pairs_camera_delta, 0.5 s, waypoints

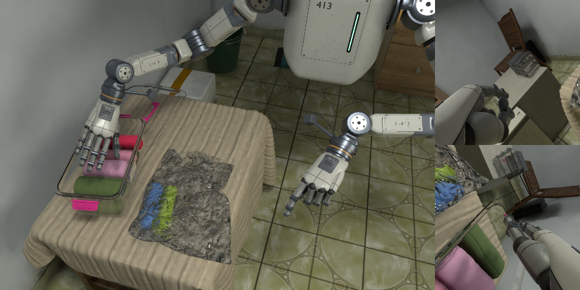R -328 3 1073, -38 62 68, -5 72 -69, 30, tips 60 101 75, 26 142 99, 4 149 106, -18 143 99, -39 121 88. L 208 143 896, -19 85 48, 61 -28 74, 0, tips 32 -78 94, 29 -110 121, 5 -40 64, -10 -38 58, -22 -38 55. Camera 1458, -2 -69 -72

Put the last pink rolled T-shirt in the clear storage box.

R: position x=+32 y=+12 z=-3 rotation rx=-2.9 ry=+3.8 rz=-3.2 grip=+1 thumb thumb_x=-5 thumb_y=+3 thumb_z=+0 index index_x=+1 index_y=+2 index_z=-3 middle middle_x=+0 middle_y=+4 middle_z=-4 ring ring_x=+0 ring_y=+1 ring_z=-2 little little_x=-1 little_y=+2 little_z=-3 | L: thumb thumb_x=+1 thumb_y=+0 thumb_z=+0 index index_x=+0 index_y=+0 index_z=+0 middle middle_x=+0 middle_y=+0 middle_z=+0 ring ring_x=+0 ring_y=+0 ring_z=+0 little little_x=+0 little_y=+1 little_z=+0
